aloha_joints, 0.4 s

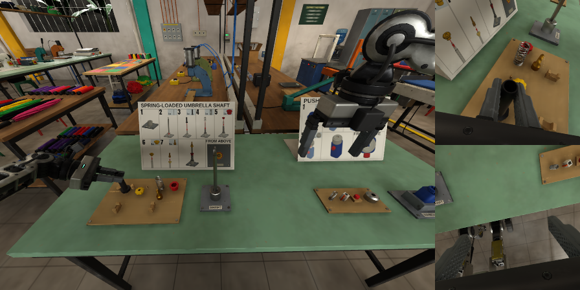R joints 115 60 -96 110 -73 101 -129, 393 -261 289, 0 0 -100, 0 -100 0, 110. L joints 53 58 -65 53 -38 75 -101, 509 347 84, 22 -84 -50, -97 -26 0, 19. Torso joints 397. Base. Camera 127 -2 505, 80 -1 -59, -2 -100 0
[0.933, 1.018, -1.138, 0.932, -0.668, 1.317, -1.757, 0.17, 2.006, 1.043, -1.669, 1.924, -1.268, 1.755, -2.244, 1.00, 0.397, 0.000, 0.000, 0.000]

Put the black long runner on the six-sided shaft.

[0.960, 1.062, -1.133, 1.030, -0.679, 1.301, -1.686, 0.00, 2.005, 1.044, -1.669, 1.924, -1.268, 1.755, -2.245, 1.00, 0.397, 0.000, 0.000, 0.000]
